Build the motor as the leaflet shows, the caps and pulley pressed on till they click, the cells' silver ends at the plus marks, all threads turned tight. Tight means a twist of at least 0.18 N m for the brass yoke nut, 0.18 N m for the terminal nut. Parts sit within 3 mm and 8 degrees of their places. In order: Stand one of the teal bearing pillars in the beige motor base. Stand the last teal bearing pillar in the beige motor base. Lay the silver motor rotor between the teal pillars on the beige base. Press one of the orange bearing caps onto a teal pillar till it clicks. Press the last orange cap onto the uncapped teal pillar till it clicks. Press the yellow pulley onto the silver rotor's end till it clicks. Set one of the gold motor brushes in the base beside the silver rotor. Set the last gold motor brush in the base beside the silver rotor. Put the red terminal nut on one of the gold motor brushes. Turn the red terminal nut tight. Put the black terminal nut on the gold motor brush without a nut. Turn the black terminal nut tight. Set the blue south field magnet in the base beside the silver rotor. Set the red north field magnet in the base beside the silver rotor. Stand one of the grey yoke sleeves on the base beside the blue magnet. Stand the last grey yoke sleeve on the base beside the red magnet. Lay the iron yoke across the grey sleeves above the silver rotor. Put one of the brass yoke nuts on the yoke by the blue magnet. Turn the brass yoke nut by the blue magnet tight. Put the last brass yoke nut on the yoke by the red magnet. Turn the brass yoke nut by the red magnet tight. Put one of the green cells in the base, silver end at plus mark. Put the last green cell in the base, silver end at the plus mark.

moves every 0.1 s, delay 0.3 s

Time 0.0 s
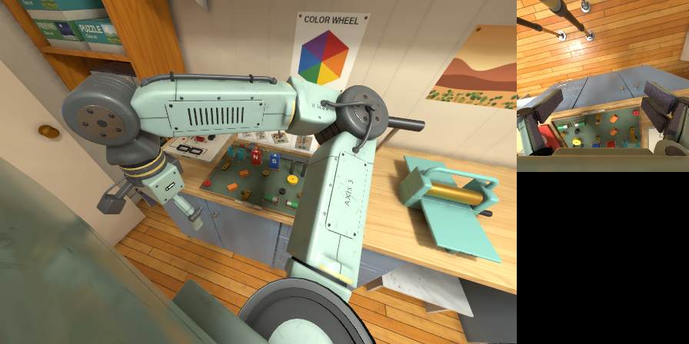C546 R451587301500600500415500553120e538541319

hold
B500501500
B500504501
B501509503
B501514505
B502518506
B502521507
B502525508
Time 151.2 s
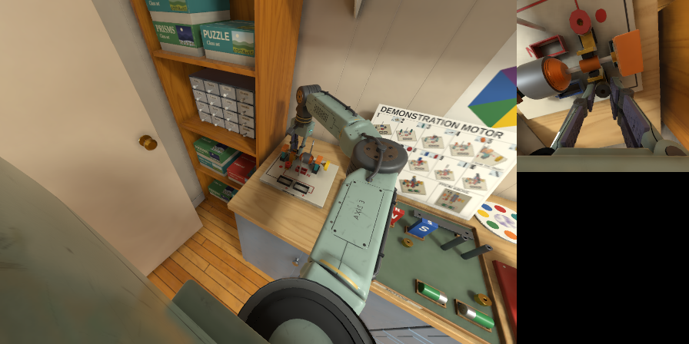C546 R544625404500600500450499586024e559564315

R500500500500472500500e500500500
R500500500500454500500
R500500500500450500500
R500500500500450500500e500502500
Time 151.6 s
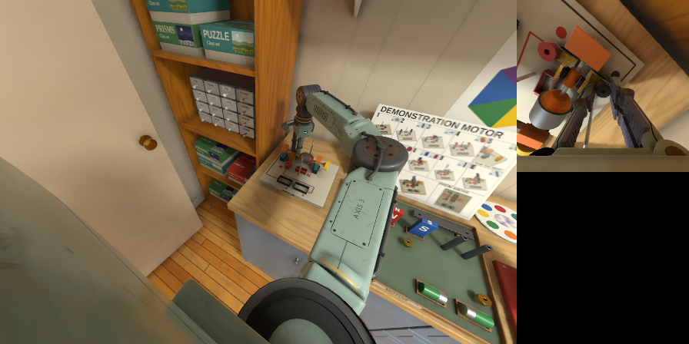C546 R543625404500600501472499596030e559564315

R500500500500457500487
R500500500500492500500
R500501500500529500500e500498500
R501501500500546500500
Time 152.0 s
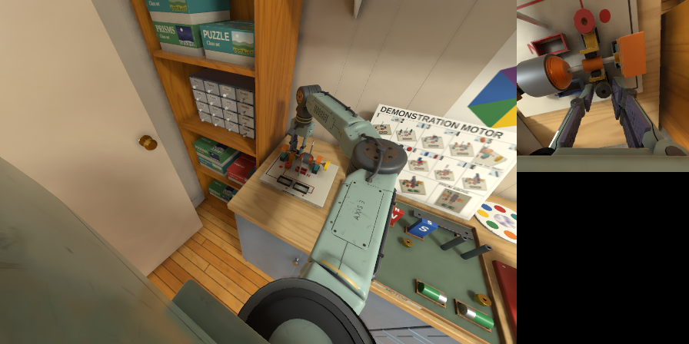C546 R544625404499600500420499560029e559565315

R501501500500549500500
R501501500500549500492e499495500
R501501499500544500510
R501501499500509500507
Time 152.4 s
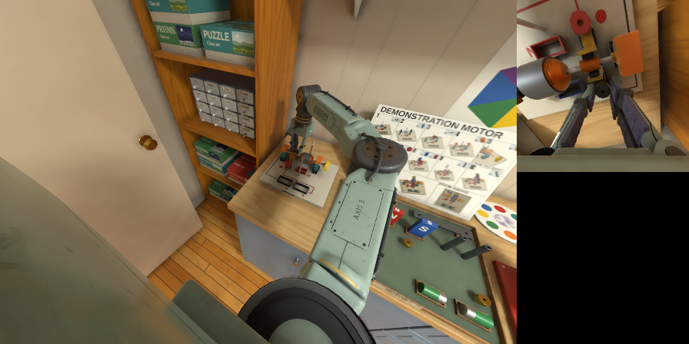C546 R543625404500600501456499590023e560565315

R501500500500472500500
R499499500500454500500e500501500
R499500500500451499500
R500500500500450499500
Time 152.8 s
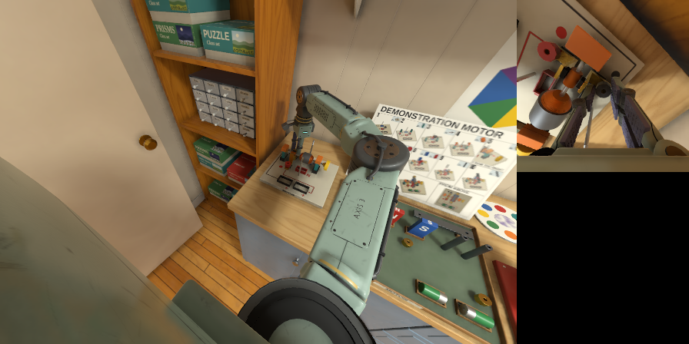C546 R544625404500600501479499598033e560565314

R500500500500457500484e500502501
R500500500500492500500
R500500500500529500500
R501500500500546500500e499495500
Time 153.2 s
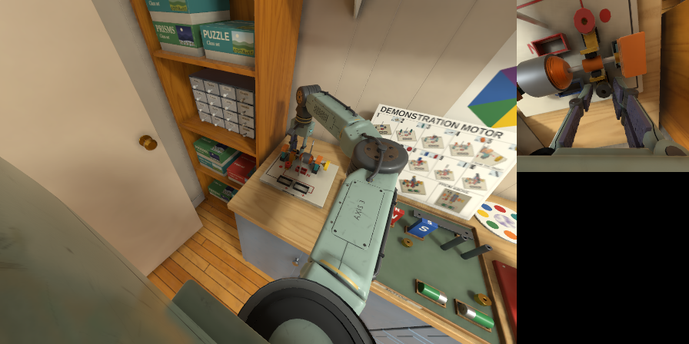C546 R543625404500600501420500559032e560566315

R501500500500550500500
R501500500500551500492
R501500500500546500510
R501500500500522500507e499496500
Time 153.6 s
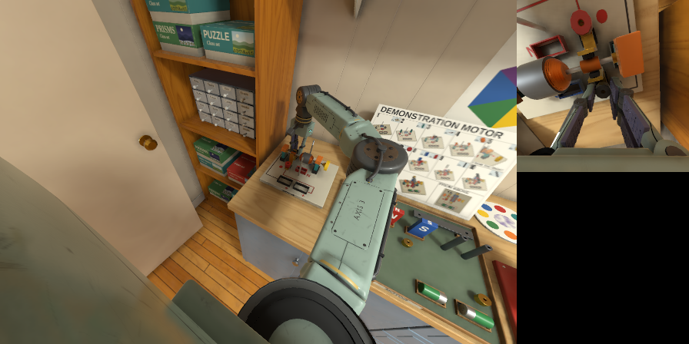C546 R543625404500600501457499590023e559564315

R501500500500498500500
R500500500500486500500
R500500500500483500500
R500500500500483500500
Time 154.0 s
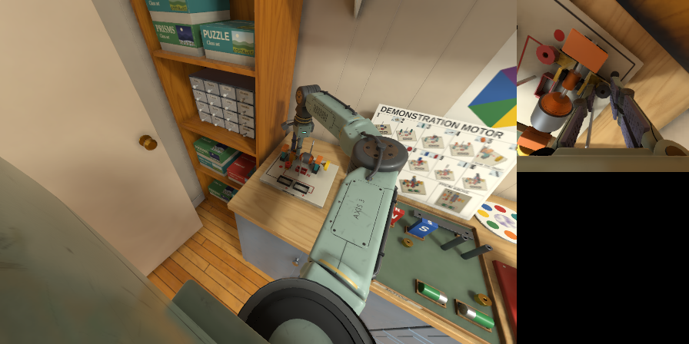C546 R544625404500600501493499600030e559563315

R500500500500482500500
R500500500500470500500
R500500500500458500500e500501500
R500500500500452500500
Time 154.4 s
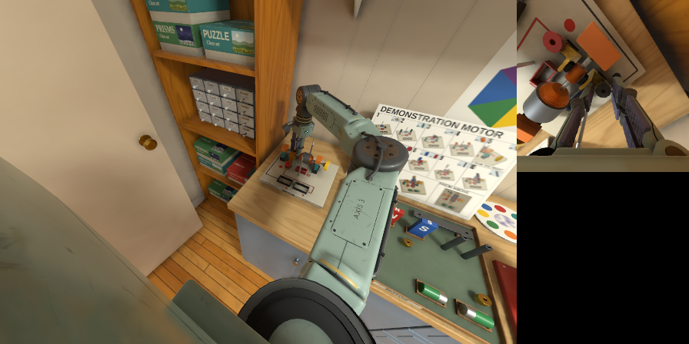C546 R543625404500600501465499594030e559565315

R500500500500458500487
R500500500500492500500e500499500
R500500500500528500500
R500499500500546500500
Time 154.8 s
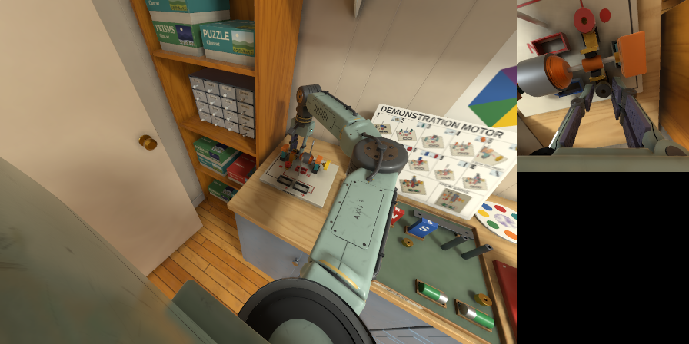C546 R543625404499600501416499554029e560566315

R500499500500549500500e499495500
R500499500500549500492
R501499500500543500510
R501499500500508500507e500498499
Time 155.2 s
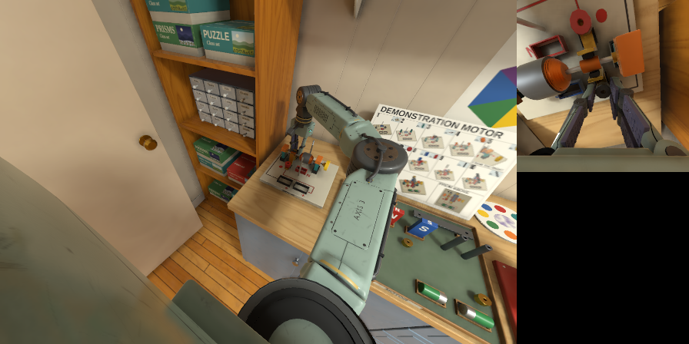C546 R543625404500600501449499586023e559565315

R501500500500472500500
R500500500500454500500
R500500500500451500500e500502501
R500500500500450499500
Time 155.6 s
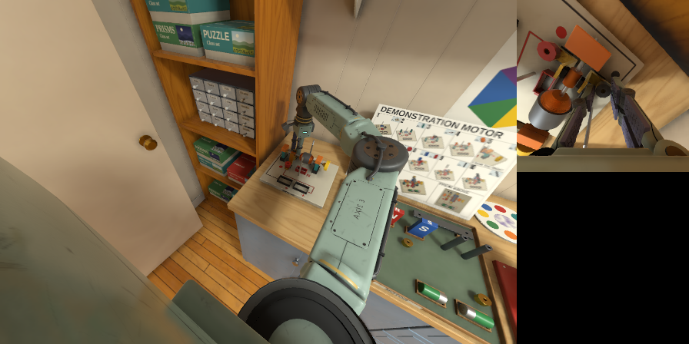C546 R544625404500600501479499598030e559564315

R499500500500454499500
R499501499500471500500
hold
hold
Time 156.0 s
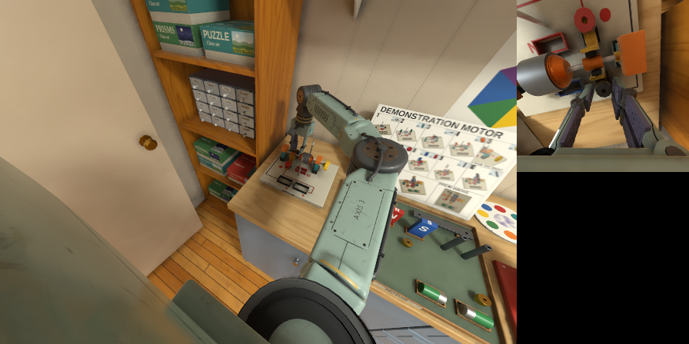C546 R544625404500600501419500559030e560566315

R500500501500500500500
hold
R500500500
R500500499500503500487
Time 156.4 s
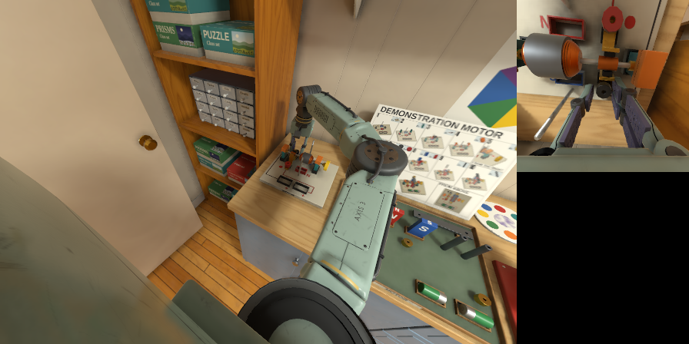C546 R544625404500600501410499544030e560567315

R500500500500521500500e499495500
R500500500500540500500
R500499500500548500500
R500499500500549500500e499496500
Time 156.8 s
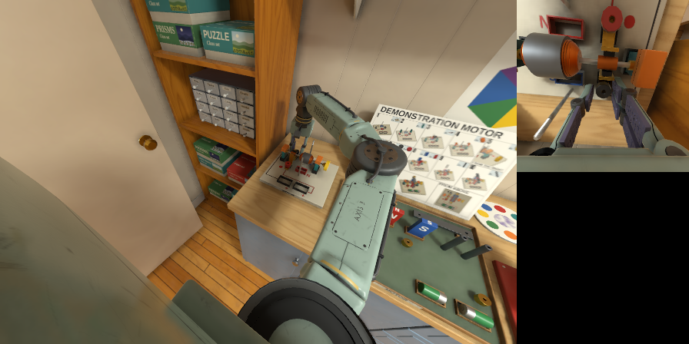C546 R543626404499600501417499555024e560566315

R501499500500550500492
R501499500500543500510
R501499500500508500507e499498501
R501499500500471500500
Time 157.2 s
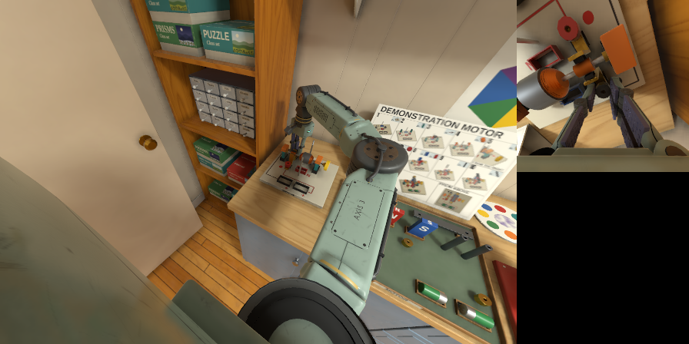C546 R543626404500600501467499594023e559565315

R500500500500453500500e500502501
R500501500500450500500
R500500500500450500500e500501500
R500500500500458500487
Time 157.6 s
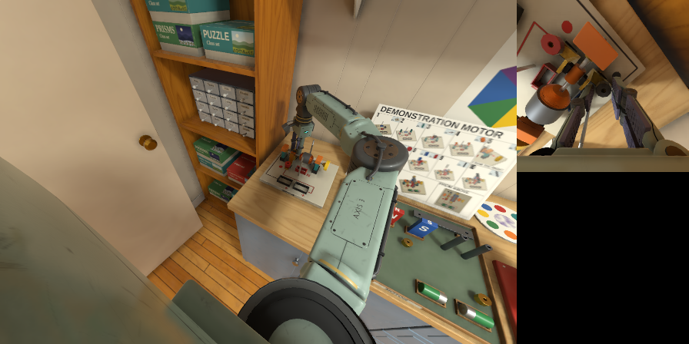C546 R544625404500600501463499593030e559565315

R499500500500492500500
R499501500500529500500
R500501500500546500500e499496501
R500501500500549500500
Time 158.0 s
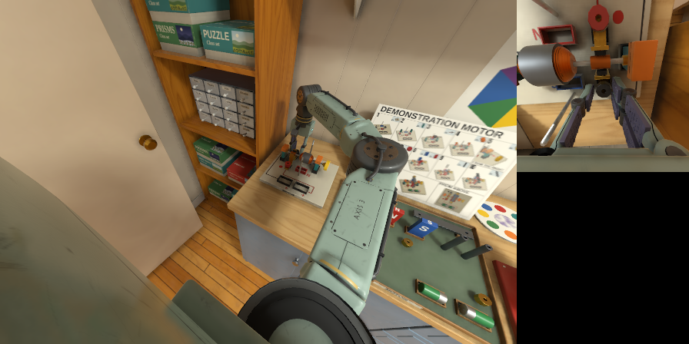C546 R544625404499600501415499553024e559565315

R500501500500550500492
R500501500500543500510e499496500
R500501500500509500507
R500501500500471500500
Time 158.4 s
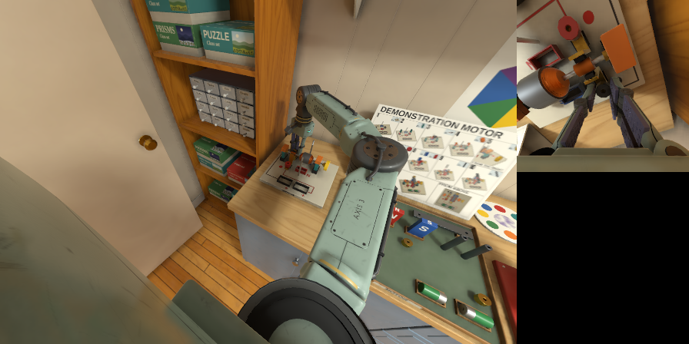C546 R543625404500600501474499597023e559565315

R500500500500454500500
R501499500500451500500e500502501
R500500500500450500500
R500500500500458500487
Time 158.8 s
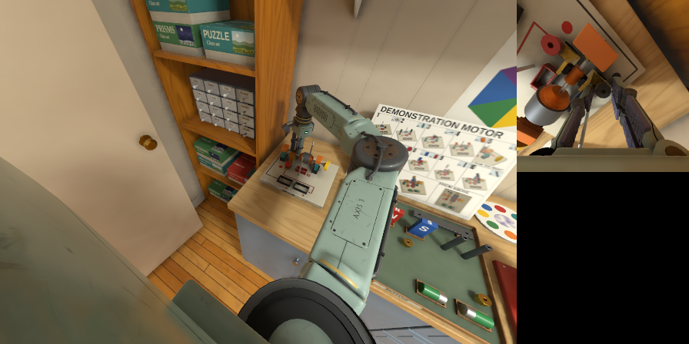C546 R543625404500600501462499593030e560565315

R500500500500493500500e500500500
R500499500500529500500
R500499500500546500500e499494500
R500499500500550500500
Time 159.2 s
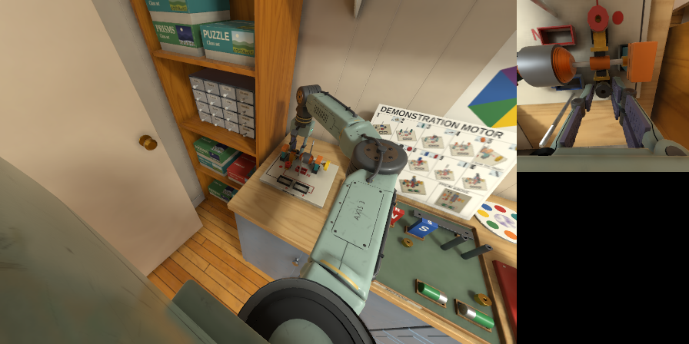C546 R543625404499600500415499553025e560566315

R500499500500550500492
R501499500500543500510e499495500
R501499500500508500507
R500499500500473500500
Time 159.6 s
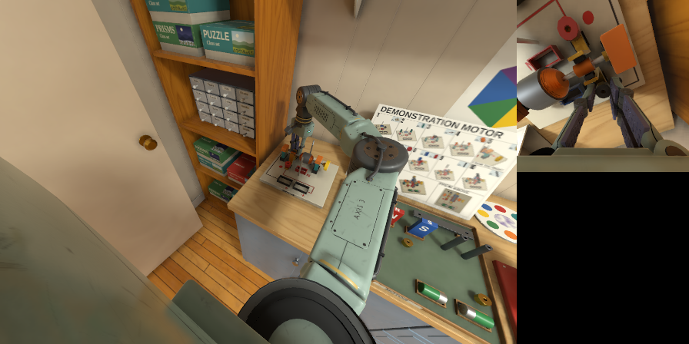C546 R543625404500600501475499597023e560565315

R500501500500467500500
R500501500500476500500
R500500500500482500500
R500500500500484500500e499498501
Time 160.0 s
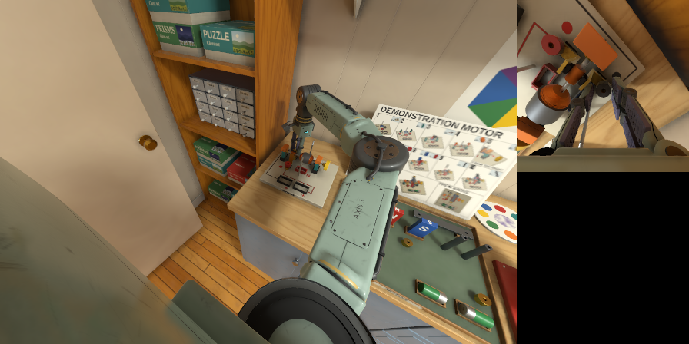C546 R544625404500600501462499592030e560565315

R500500500500484500500
R500500500500482499500
R500500500500470499500
R499500500500465500487
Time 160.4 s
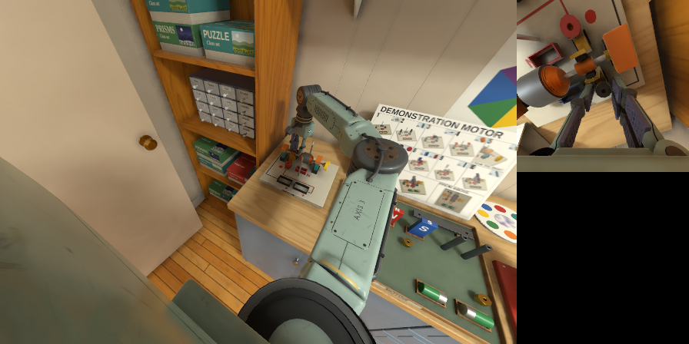C546 R544625404499600501442499581030e560565315

R500500500500494500500e500500500
R500500500500528500500
R500500500500546500500e499495500
R500500500500549500500
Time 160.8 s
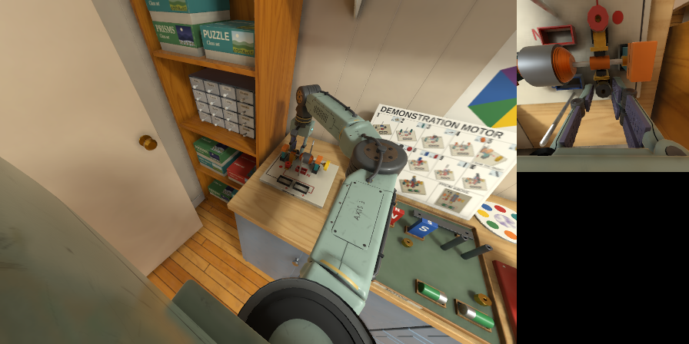C546 R543625404500600501415499553027e560566315

R500500500500550500491e499496500
R501500500500542500510
R501500500500508500507
R500500500500472500500e500500500
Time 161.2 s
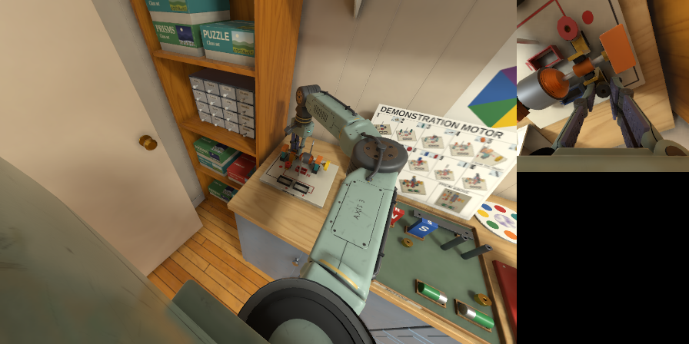C546 R543625404500600501466499594023e559564315

R500500500500454500500
R500499500500450500500
R500500500500451500500e501502499
R500501500500457500487
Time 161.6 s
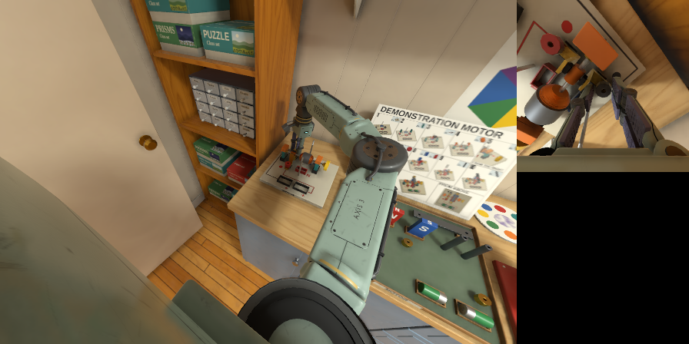C546 R544625404500600501462500593030e559565315

R500500500500493500500
R500500500500529500500e499497501
R500500500500546500500
R500500500500549500500
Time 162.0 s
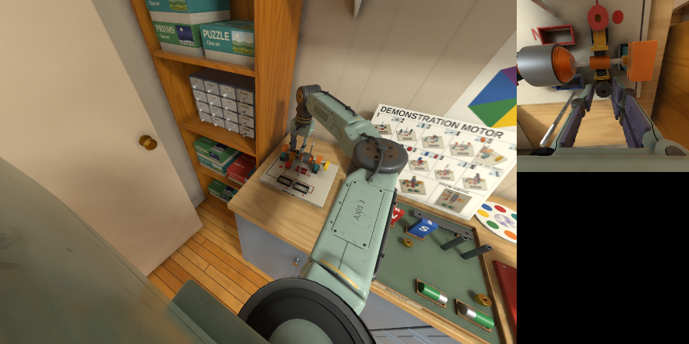C546 R544625404500600501415499553024e560566315

R500500500500549500492e499496500
R500500500500544500510
R500500500500509500507
R500500500500472500500e500500500
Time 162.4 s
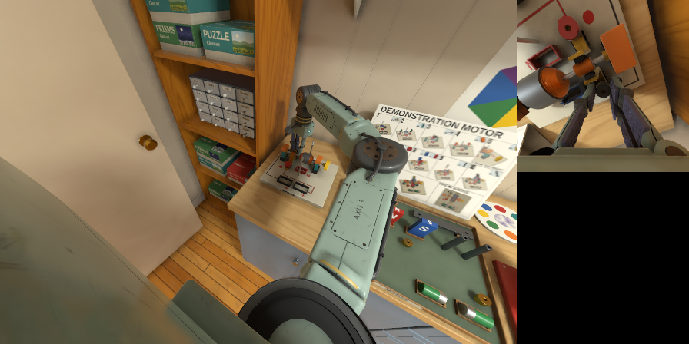C546 R543625404500600501474499597023e559564315

R501500500500454500500
R500499500500450500500
R500500500500451500500e500502501
R500501500500456500487
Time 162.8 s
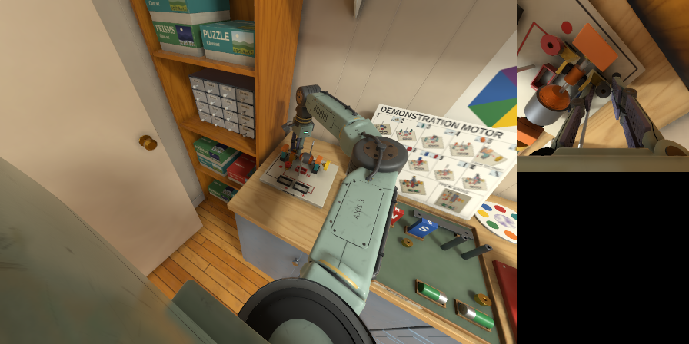C546 R543625404500600501462499593030e559564315

R500500500500491500500
R500500500500529500500
R500500499500547500500e500496500
R500500499500550500500
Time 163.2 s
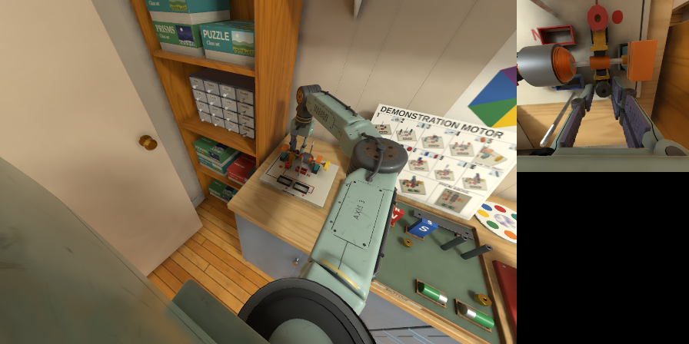C546 R543625404499600501415499553025e560566315

R500500499499549500492
R500500500500543500510e499496500
R500500500500508500507
R500500500500471500500
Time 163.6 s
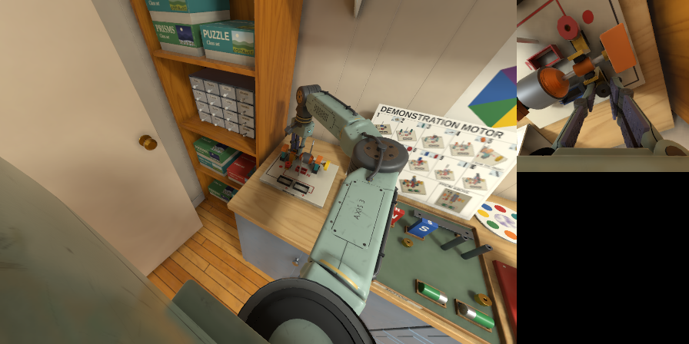C546 R544625404500600501466499594023e559565315

R500500500499454500500e499502500
R500500500500450500500
R500500500500451500500
R500500500500458500487e500501500
